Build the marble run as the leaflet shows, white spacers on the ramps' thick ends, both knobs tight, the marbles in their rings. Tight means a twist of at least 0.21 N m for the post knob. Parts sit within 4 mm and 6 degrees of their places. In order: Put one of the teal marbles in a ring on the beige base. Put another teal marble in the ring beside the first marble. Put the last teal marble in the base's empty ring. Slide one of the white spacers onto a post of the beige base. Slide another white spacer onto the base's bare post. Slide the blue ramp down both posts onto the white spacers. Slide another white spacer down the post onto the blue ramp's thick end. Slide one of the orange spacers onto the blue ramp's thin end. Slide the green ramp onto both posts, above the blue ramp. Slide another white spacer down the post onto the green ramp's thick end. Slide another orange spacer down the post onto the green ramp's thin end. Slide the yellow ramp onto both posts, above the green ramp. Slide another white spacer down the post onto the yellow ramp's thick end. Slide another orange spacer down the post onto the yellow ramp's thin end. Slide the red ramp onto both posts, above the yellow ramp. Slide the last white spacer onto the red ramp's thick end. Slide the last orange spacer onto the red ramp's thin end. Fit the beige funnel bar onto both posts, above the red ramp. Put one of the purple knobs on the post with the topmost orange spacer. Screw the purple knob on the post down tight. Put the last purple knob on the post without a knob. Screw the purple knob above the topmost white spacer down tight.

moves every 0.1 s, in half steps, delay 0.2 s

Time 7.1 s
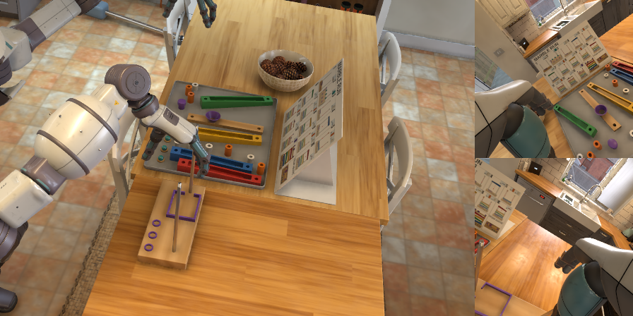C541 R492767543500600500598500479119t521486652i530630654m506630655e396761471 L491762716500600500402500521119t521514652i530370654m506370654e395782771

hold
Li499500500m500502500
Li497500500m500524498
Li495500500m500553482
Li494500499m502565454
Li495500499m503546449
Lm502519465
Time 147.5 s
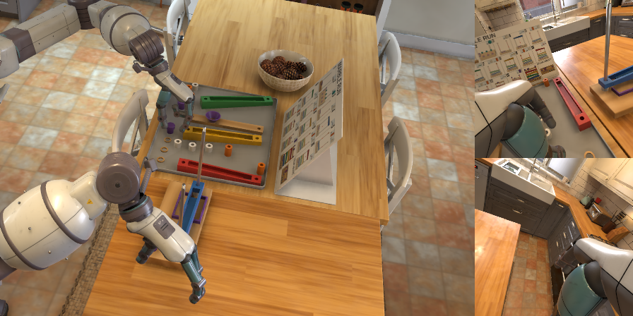C541 R495767456500600500585500447119t521486652i530630654m506630655e378772441 L489811641495595470401500516019t521470653i522414655m509446592e399785754

L520506615490498501500
L521506617490500503500
L521506617490500503500
L520506615492498500500e446502524
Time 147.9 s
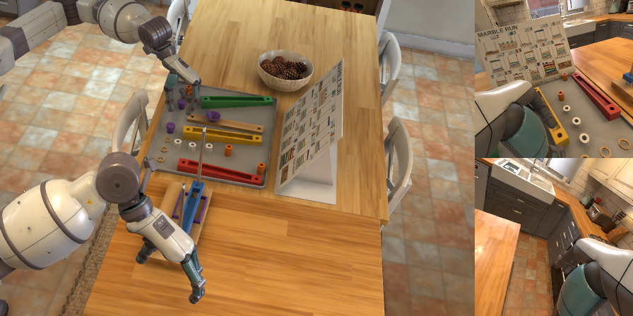C541 R495767456500600500585500447119t521486652i530630654m506630655e378771441 L493812665494593463401500515019t521470653i522414655m509446592e385789762

L520506615492498500500
L519504617490500501500
L519508617490500503500
L521506617490498503500
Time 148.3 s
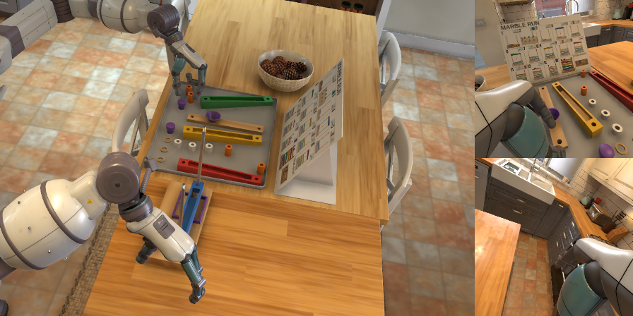C541 R495767456500600500585500447119t521486652i530630654m506630655e378771441 L497813688493590457401500515019t521470653i522414655m509446592e374790766

L520506615490498503500
L520506615490498501500
L520506615492498500500e499498502
L519512611492498502500e502498499
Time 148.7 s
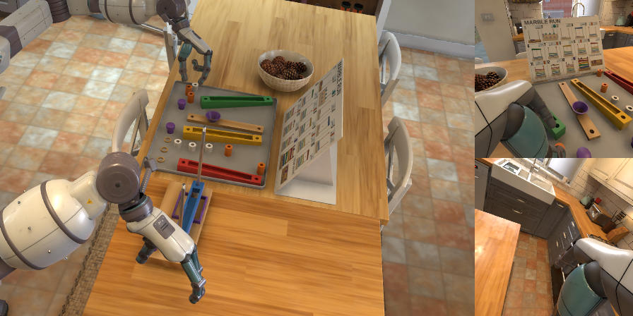C541 R495767456500600500585500447119t521486652i530630654m506630655e378771441 L501814712493586450401500514019t521470653i522414655m509446592e370792768

L516528591492500502500
L512548563492500502500
L506554534494500500500
L503542512496498499500
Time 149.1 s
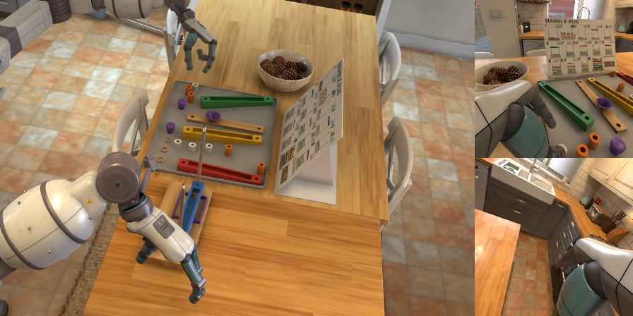C541 R495767456500600500585500447119t521486652i530630654m506630655e378772441 L504819731492583445401500514019t521470653i522414655m509446592e371793768

L500522500
L499508498
hold
hold
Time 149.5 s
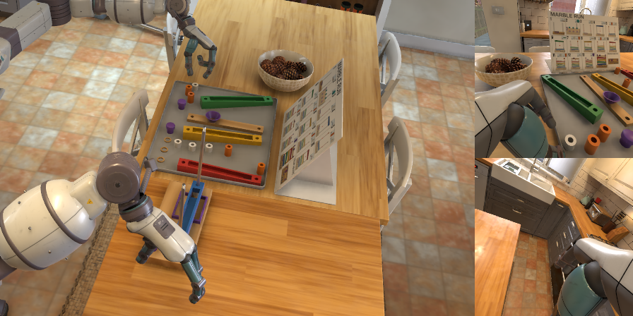C541 R495767456500600500585500447119t521486652i530630654m506630655e378772441 L505825732492582443401500514019t521470653i522414655m509446592e371794768

hold
L496510487
L494520473
L494526466
L496526470
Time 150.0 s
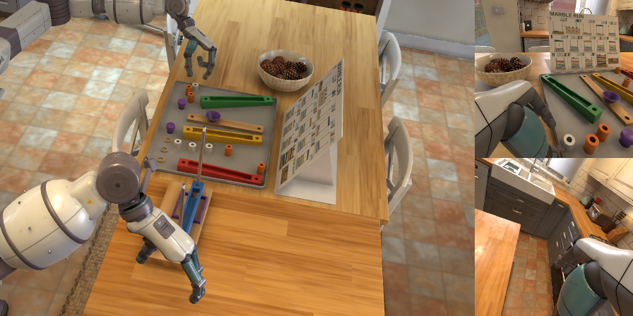C541 R495767456500600500585500447119t521486652i530630654m506630655e379772441 L504827729492582443401500514019t521470653i522414655m509446592e370795768

L495524476
L498520486
L498510492
hold
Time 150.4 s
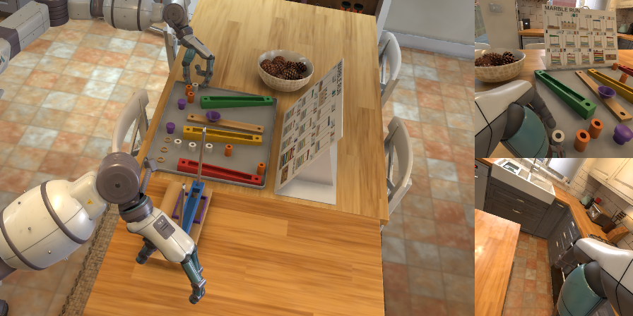C541 R495767456500600500585500447119t521486652i530630654m506630655e379772441 L503832725492582443401500514019t521470653i522414655m509446592e369795768

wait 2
Lt500497500i500503500
Lt500496500i500504500
Lt500496500i500505500
Lt500495500i501505500
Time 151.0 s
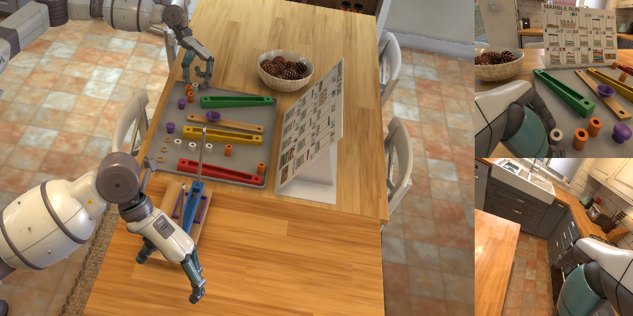C541 R495767456500600500585500447119t521486652i530630654m506630655e379772441 L503832724492582443401500514018t521469653i523415655m509446592e369795768

L502502499i501505500
Lt500495500i501505500
Lt499495500i500504500
Lt499494500i500504500m500500501
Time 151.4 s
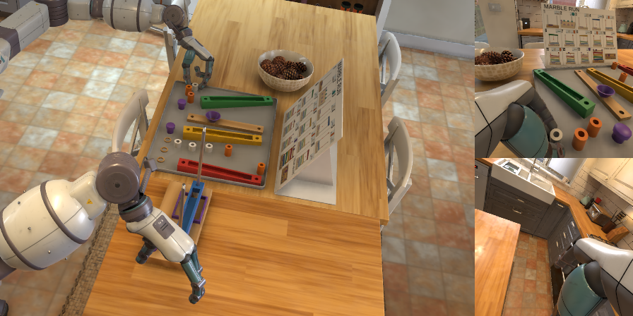C541 R495767456500600500585500447119t521486652i530630654m506630655e378772441 L503832724492582443401500514011t522465653i524422655m509446592e369795768

Lt500497499i500501500
Lt500494498i501504499m500500499
Lt500491497i501508497m500501496
hold
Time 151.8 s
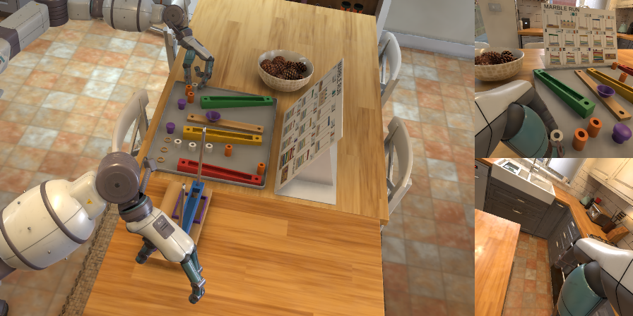C541 R495767456500600500585500447119t521486652i530630654m506630655e378772441 L503832724492582443401500514008t522463654i524424655m509446593e369795768

L500502500t500490498i501508498m500500496
Lm500500496
Lm500500496
Lm500500496
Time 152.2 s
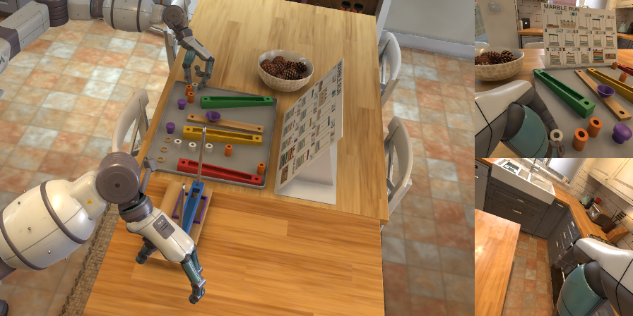C541 R495767456500600500585500447119t521486652i530630654m506630655e378772441 L503832724492582443401500514006t522462653i524425655m509446588e369795768

hold
L502488499t499491498m500500496
L502464499
L502434499t500493498i501507498m500499497
